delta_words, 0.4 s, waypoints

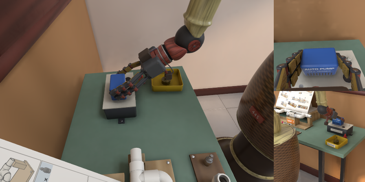R -90 367 411, -83 55 -6, -7 0 100, 84. Camera 474, -4 70 71, 100 5 0

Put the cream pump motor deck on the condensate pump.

R down 3 tipaway 0 open 23
